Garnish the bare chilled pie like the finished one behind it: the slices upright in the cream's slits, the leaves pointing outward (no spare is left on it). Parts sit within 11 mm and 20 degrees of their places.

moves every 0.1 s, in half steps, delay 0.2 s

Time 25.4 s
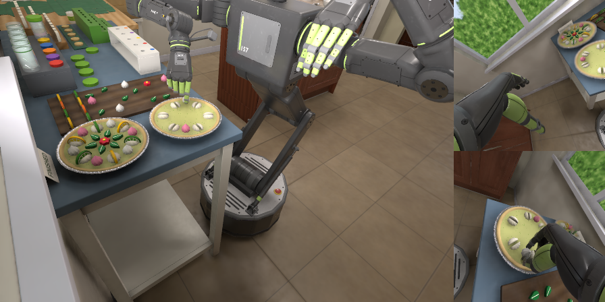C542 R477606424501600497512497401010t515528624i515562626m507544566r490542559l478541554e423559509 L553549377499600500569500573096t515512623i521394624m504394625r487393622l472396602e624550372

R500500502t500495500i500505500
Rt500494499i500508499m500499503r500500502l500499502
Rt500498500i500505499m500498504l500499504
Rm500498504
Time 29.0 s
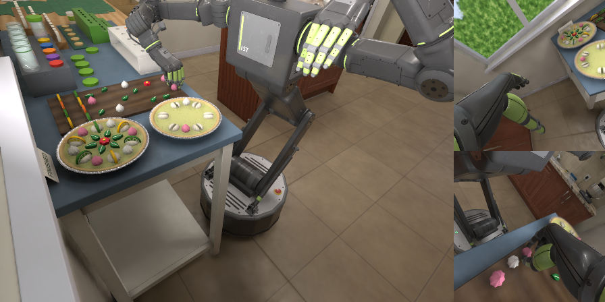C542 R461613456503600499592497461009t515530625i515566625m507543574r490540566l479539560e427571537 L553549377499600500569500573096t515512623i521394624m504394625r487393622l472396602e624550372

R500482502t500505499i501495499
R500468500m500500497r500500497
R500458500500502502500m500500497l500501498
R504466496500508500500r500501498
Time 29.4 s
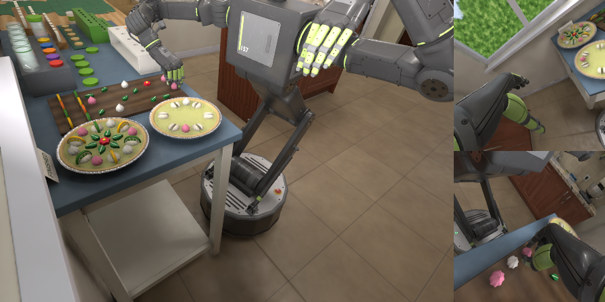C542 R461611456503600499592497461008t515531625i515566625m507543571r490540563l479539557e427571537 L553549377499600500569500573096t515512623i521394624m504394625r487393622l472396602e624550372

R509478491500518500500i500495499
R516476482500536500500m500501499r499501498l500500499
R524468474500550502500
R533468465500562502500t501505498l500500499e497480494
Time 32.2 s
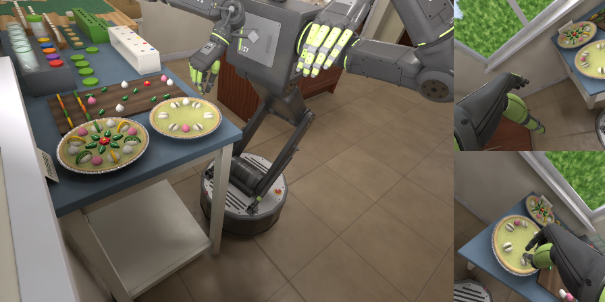C542 R493592418498600498429497430004t515534625i516560626m506544572r490541563l479539558e443534469 L553549377499600500569500573096t515512623i521394624m504394625r487393622l472396602e624549372

Rr500500502
Ri500499500
Ri500499500 B497500500
B489500500
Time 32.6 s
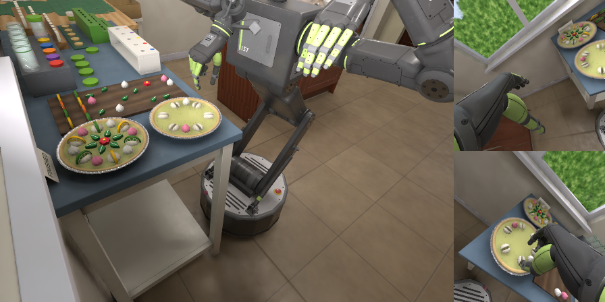C542 R494589418498600498429497430026t515519624i515575625m506544574r490541566l479539560e444530471 L554549377499600500569500573096t515512623i521394624m504394625r487393622l472396602e624549372

B476500500
B463500500
B452500500
B444500500
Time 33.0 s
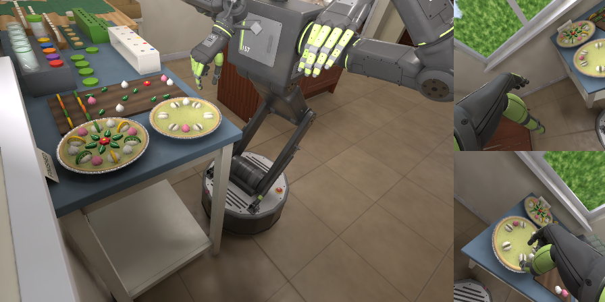C542 R496589420499600498429498430025t515519624i515574625m506544574r490541566l479539560e447530474 L556550379500600501569500573096t515512623i521394624m504394625r487393622l472396602e628549376

B440500500
B440500501
B444500501
B450500500
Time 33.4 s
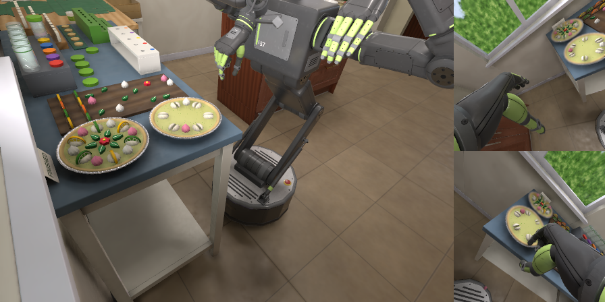C542 R514588439498600498429497430026t515519624i515574625m506544574r490541566l479539560e463530491 L574549398499600500569501573096t515512623i521394624m504394625r487393622l472396602e644549393

B458500500
B469500500
B483500500
hold
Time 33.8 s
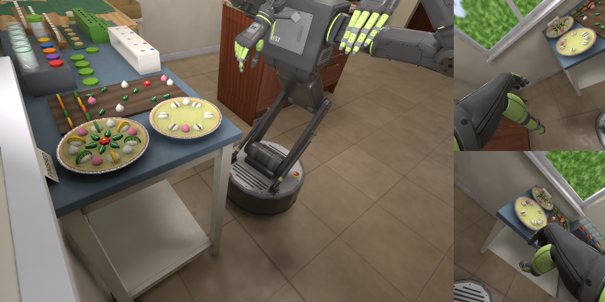C542 R529588455498600498429497430026t515519624i515574625m506544574r490541566l479539560e479530508 L589549415499600500569501573096t515512623i521394624m504394625r487393622l472396602e659549409

hold
R494500497
hold
hold
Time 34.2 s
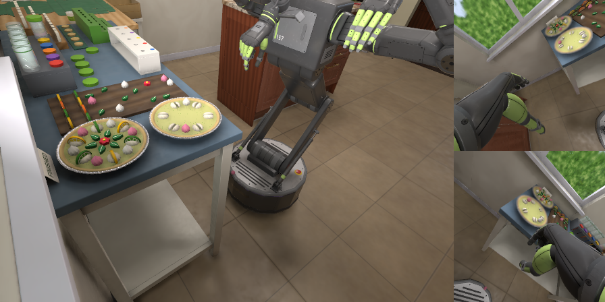C542 R532589458498600498429497430026t515519624i515574625m506544574r490541566l479539560e481530511 L592549417499600500569500573096t515512623i521394624m504394625r487393622l472396602e662549412

hold
hold
hold
hold
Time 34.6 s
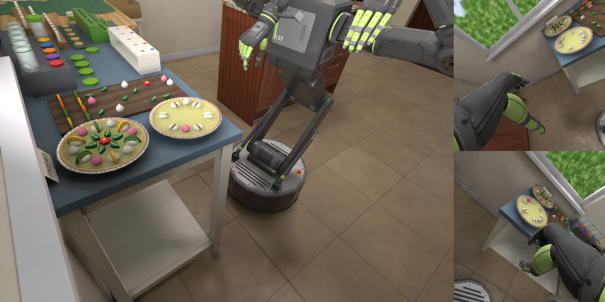C542 R532588458498600498429497430026t515519624i515574625m506544574r490541566l479539560e481530511 L592549417499600500569500573096t515512623i521394624m504394625r487393622l472396602e662549413

R498502502 L498502502
R500512504e502512498 L500510504e502514502
R500522504e502526500 L500522504e500526500
R500532502e502536500 L500532504e500538500
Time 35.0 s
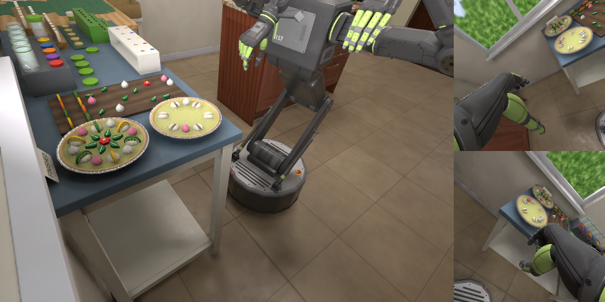C542 R531589458498600498429497430026t515519624i515574625m506544574r490541566l479539560e481530511 L591550417499600500569500573096t515512623i521394624m504394625r487393622l472396602e662550413

R500540502e502542498 L500540502e502544502
R500550502e500546496 L500548502e506548503
R498548502e500546496 L498548502e506546503
R498540502e500540498 L498540502e504540502
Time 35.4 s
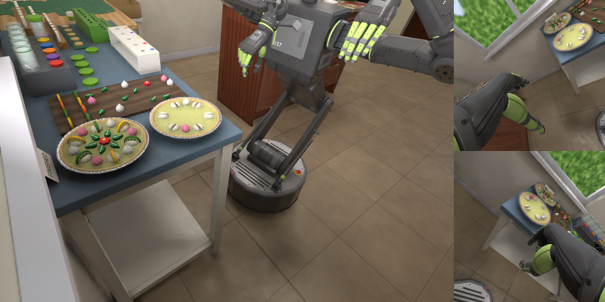C542 R532596458498600498429497430026t515519624i515574625m506544574r490541566l479539560e482537511 L592557417499600500569500573096t515512623i521394624m504394625r487393622l472396602e663557413

R498534502e502536500 L498534502e502536502
R500536502e502538500 L500534504e500540500
R500542502e502542498 L500540504e502544500
R500540502e502540498 L498540502e502542502
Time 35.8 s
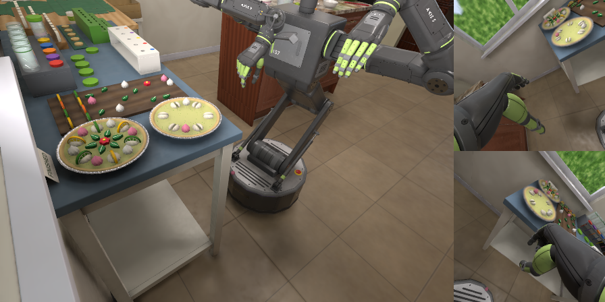C542 R532606458498600498429497430026t515519624i515574625m506544574r490541566l479539560e481547510 L592567417499600500569500573096t515512623i521394624m504394625r487393622l472396602e663566413

R500538502e500540498 L498538500e502542502
R498536502e500540500 L498536502e500540500
R498538502e500540500 L498536502e500540500
R498538502e502540500 L500538502e500542500
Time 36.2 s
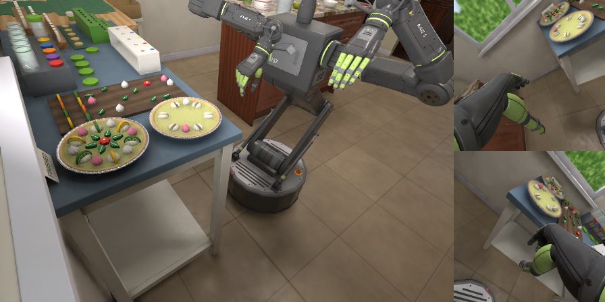C542 R532615458498600498429497430026t515519624i515574625m506544574r490541566l479539560e481556510 L592576417499600500569500573096t515512623i521394624m504394625r487393622l472396602e663575413

R500538502e502540500 L500538502e500542500
R500542502e502542498 L498542502e502544502
R498542502e500542498 L498542502e502544502
R498538500e500540498 L498538502e502540502
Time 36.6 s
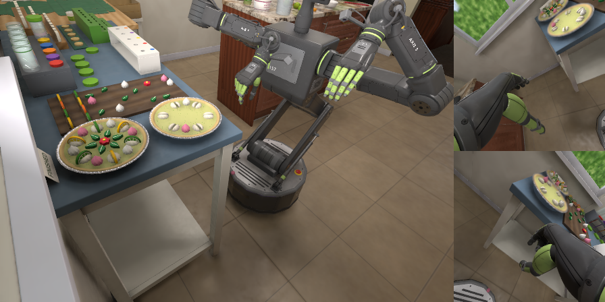C542 R532624458498600498429497430026t515519624i515574625m506544574r490541566l479539560e481565510 L592585417499600500569500573096t515512623i521394624m504394625r487393622l472396602e663584413

R498536500e502538500 L498534502e500538500
R500536502e502538500 L500534502e498540500
R500530502e502536502 L500530502e496538496
R498520502e502528502 L498520500e494530497
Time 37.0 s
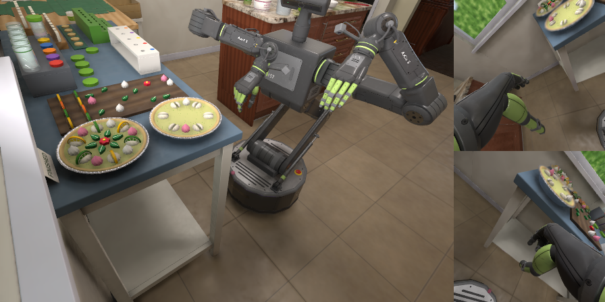C542 R532633458498600498429497430026t515519624i515574625m506544574r490541566l479539560e481574510 L592594417499600500569500573096t515512623i521394624m504394625r487393622l472396602e663593413

R498510500 L498510500e498514500
L498502502e502504502
hold
hold
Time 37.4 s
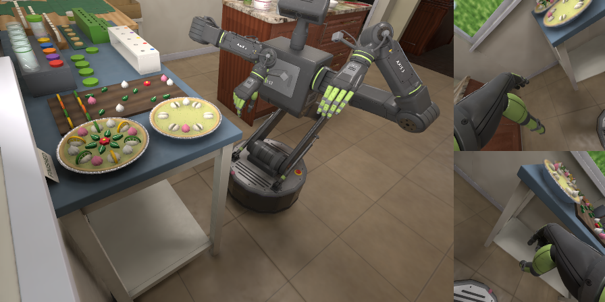C542 R532638458498600498429497430026t515519624i515574625m506544574r490541566l479539560e482580511 L592599417499600500569500573096t515512623i521394624m504394625r487393622l472396602e662599413

R498502502
R496512504500498500500
R493524509500494500500
R489546515500488500500
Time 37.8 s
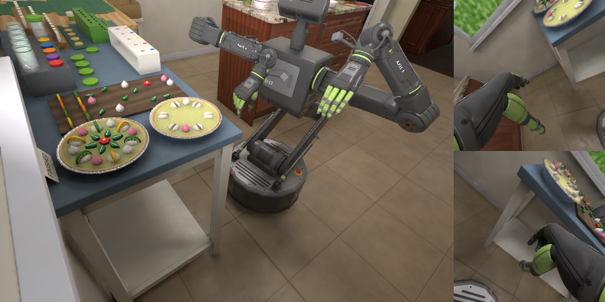C542 R532639458498600498429497429026t515519624i515574625m506544574r490541566l479539560e482580511 L592599417499600500569500573096t515512623i521394624m504394625r487393622l472396602e662599413

R484568522500482500500
R483590530500474500500
R481606534500470498500e461564530
R480622540500466498500e461576538
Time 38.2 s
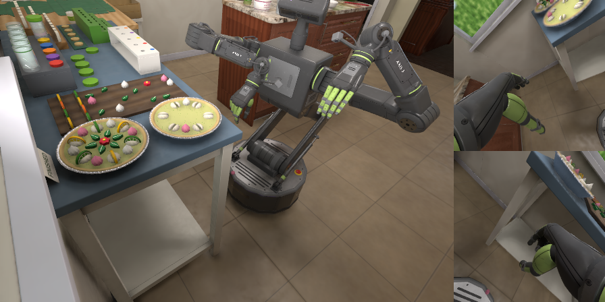C542 R529651461498600498437497422026t515519624i515574625m506544574r490541566l479539560e477586513 L592599417499600500569500573096t515512623i521394624m504394625r487393622l472396602e662599413

R480634544500462500500e460590546
R482644548500458500500e465594554
R487648549500454498500e470598565 Le502500500
R493650551500452498500e477622593
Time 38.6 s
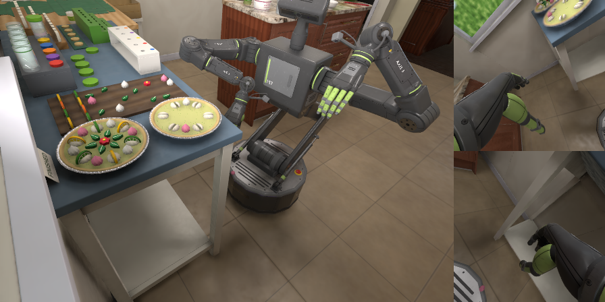C542 R525679470499600498461498408025t515519624i515574625m506544574r490541566l479539560e469603521 L592599417499600500569500573096t515512623i521394624m504394625r487393622l472396602e662599413

R497648551500452500500e489636614
R499644552500454500500e506616606
R503636548500454500500e516586579
R506626544500456500500e521568550
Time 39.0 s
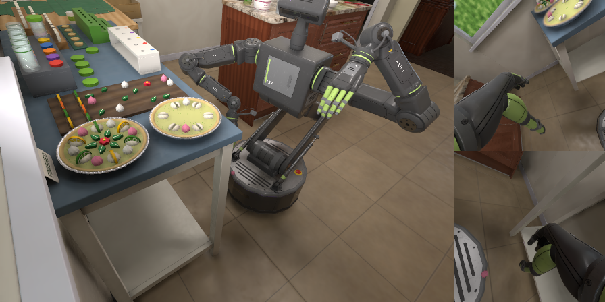C542 R524708480500600499492499400025t515519624i515574625m506544574r490541566l479539560e464628540 L592599417499600500569500573096t515512623i521394624m504394625r487393622l472396602e662599413

R510614541498460500500e520554524
R514600537498464500500
R515586531500468498500
R514568525500474498500
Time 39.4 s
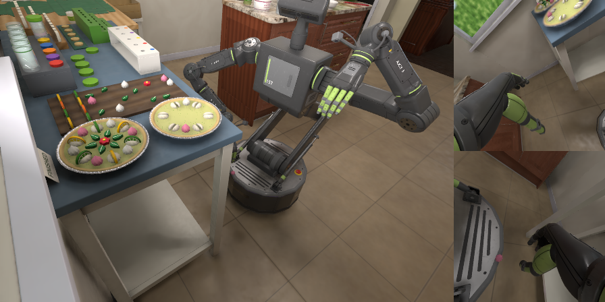C542 R527739492500600499528499404025t515519624i515574625m506544574r490541566l479539560e468644551 L592599417499600500569500573096t515512623i521394624m504394625r487393622l472396602e663599413

R512552521500480500500
R507534515500488500500
R505520508500492500500
R502508502
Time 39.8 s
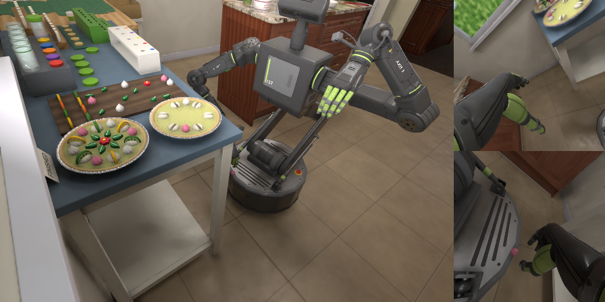C542 R530753497501600499546499411025t515519624i515574625m506544574r490541566l479539560e473652552 L592599417499600500569500573096t515512623i521394624m504394625r487393622l472396602e663599413

hold
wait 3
R500500498
hold
R498500498
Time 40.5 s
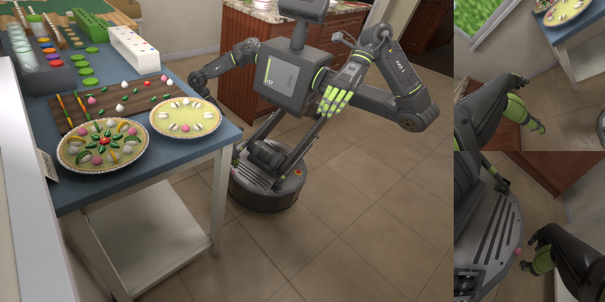C542 R531755498500600499548499412025t515519624i515574625m506544574r490541566l479539560e474654552 L592599417499600500569500573096t515512623i521394624m504394625r487393622l472396602e663599413

hold
hold
hold
Rt500499500i500503500m500500501
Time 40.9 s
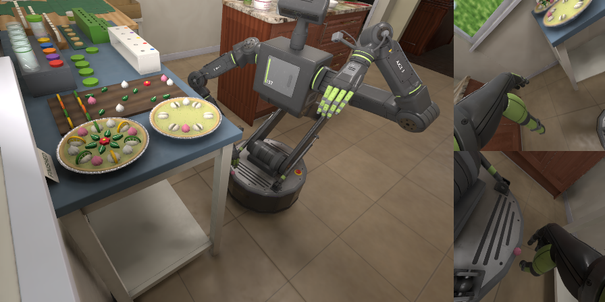C542 R530755497500600499548499412025t515519624i515574625m506544574r490541566l479539560e474654551 L592599417499600500569500573096t515512623i521394624m504394625r487393622l472396602e663599413

Rt500486501i500518499m499504511r500500503l500500501
Rt500467497i502533495m498526535r498509529l501500515
Rt500453487i505547485m497564539r496543548l497520540
Rt500459482i505536485m499579522r496578538l492562539
Rt499476485i504520489m500559502r495581510l489583510
Rt500490491i502510493m500528494r502551492l494563489
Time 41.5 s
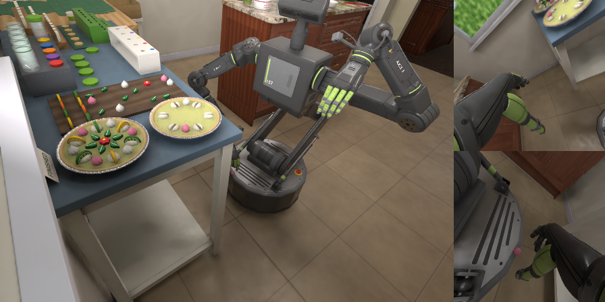C542 R530755497500600499548499412082t515489623i517606621m504567608r488548595l479539577e474654551 L592599417499600500569500573096t515512623i521394624m504394625r487393622l472396602e663599413

Ri501505496m500511495l498531480
Rt501498498r503507496l500510490
R506512495l500505494
R515534489
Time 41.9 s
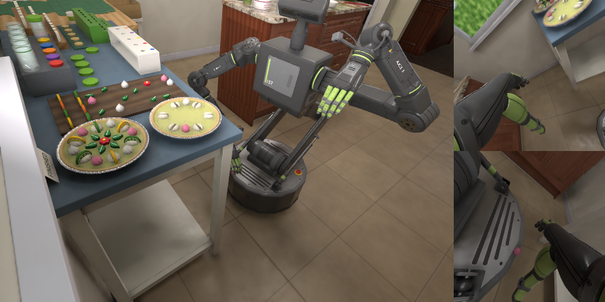C542 R530755497500600499548499412096t515464607i521629608m504627610r487627607l469620589e474654551 L592599417499600500569500573096t515512623i521394624m504394625r487393622l472396602e663599413

R517548486
R509552493
R502544500
R500528502
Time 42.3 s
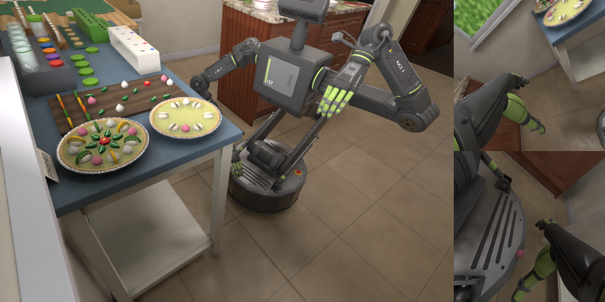C542 R533761495500600499548499412096t515464606i521630607m504630608r488631605l470623586e478659550 L592599417499600500569500573096t515512623i521394624m504394625r487393622l472396602e663599413

R500516500
R500508500
R498504500
hold
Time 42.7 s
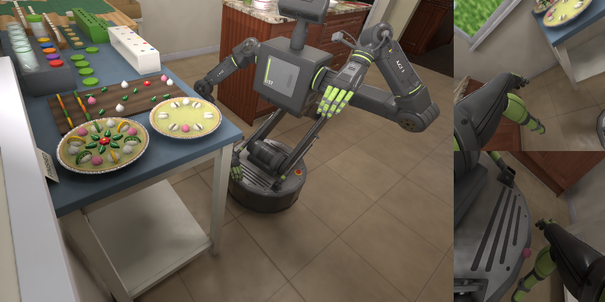C542 R533769495501600499548499412096t515464606i521630607m504630608r488631605l470623586e482665551 L592599417499600500569500573096t515512623i521394624m504394625r487393622l472396602e663599413

hold
hold
R500502500
R500504500t500504504i500494505m500494505r500493505l502494507
Rt500512510i500488510m500488510r500487510l502488511
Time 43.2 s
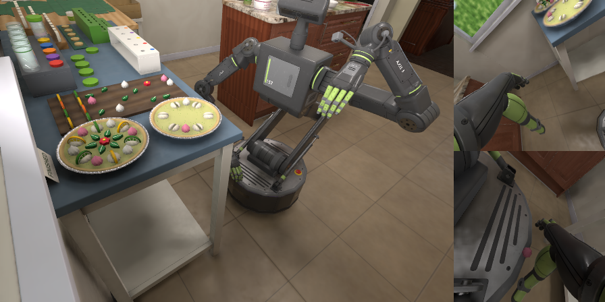C542 R533769495500600499548499412096t515464606i521630607m504630608r488631605l470623586e483665551 L592599417499600500569500573096t515512623i521394624m504394625r487393622l472396602e663599413

Ri500488510m500488510r500488510l501488511
Rt500510507i500488509m500488509r500489509l500489509
Rt500506504i500487508m500488508r500488508l500491506
Rt500505502i500487507m500487506r500487506
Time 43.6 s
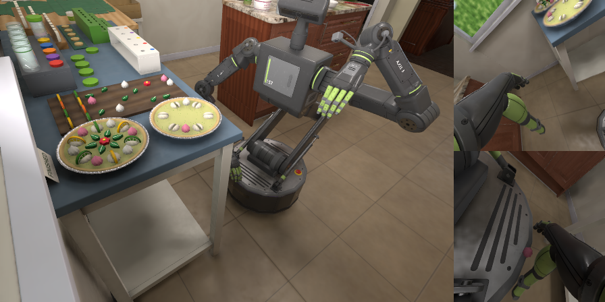C542 R533770495500600499547499412096t515472614i521620615m504620617r488620613l472610598e483666551 L592599417499600500569500573096t515512623i521394624m504394625r487393622l472396602e663599413

Rt500504502i500488506m500488504r500488504
Rt500505503i500495503m500494502r500495501
Rt500507504i500497501m500496501r500496500
R498502502t500508504i500498501m500496501
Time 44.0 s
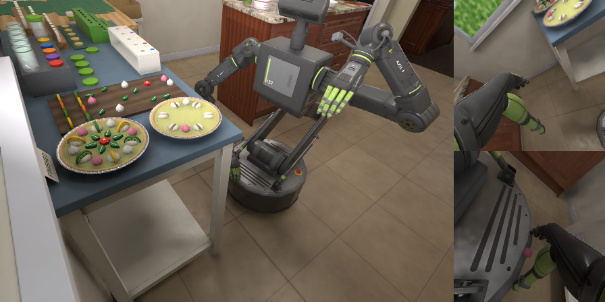C542 R533770495501600499548499412096t515480618i521606624m504607624r488606621l472602604e483666551 L592599417499600500569500573096t515512623i521394624m504394625r487393622l472396602e663599413

Rt500505502
Rt500504502
Rt500503501
Rt500503501
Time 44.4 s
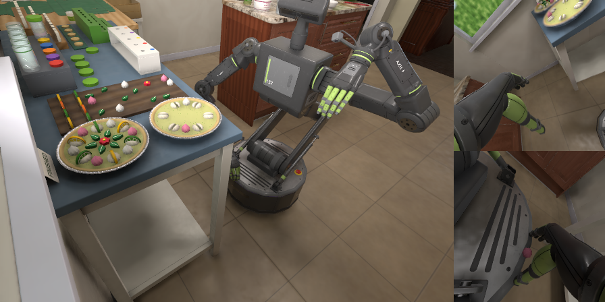C542 R533770495501600498548498412096t515488623i521601626m504606625r488602621l472601604e483666552 L592599417499600500569500573096t515512623i521394624m504394625r487393622l472396602e663599413

Rt500510501i500495500m500493500r500493500l500496502
Rt500515501i500489500m500487501r500487500l500491504
Ri500489499m500487500r499487500l500491504
Rt500511500i500490500m500487501r499487500l500492503
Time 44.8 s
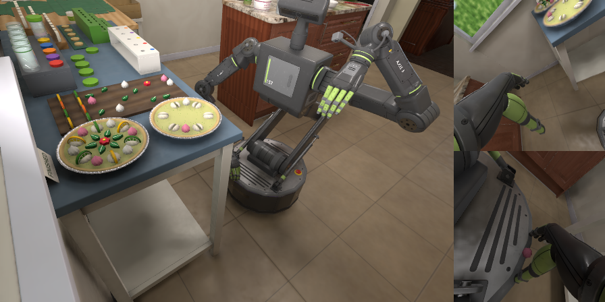C542 R533770495501600498548498412095t515492624i521600626m504605625r488601621l472601604e483666552 L592599417499600500569500573096t515512623i521394624m504394625r487393622l472396602e663599413

Rt500511500i500489500m500488500r500487500l500487502
Rt500513500i500487500m500488500r500493500l500487501
Rt500512500m500488500r500495500l500495500
Ri500495500m500489500r500497500l500497500
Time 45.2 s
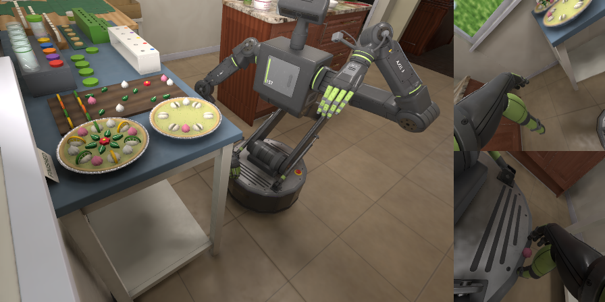C542 R533769495501600499548498412069t515506624i521587626m504592625r487583621l472588609e483666551 L592599417499600500569500573096t515512623i521394624m504394625r487393622l472396602e663599413

Rt500504500i500496500m500495500
Rt500503500m500496500
Rt500504500m500498500
Rt500505500
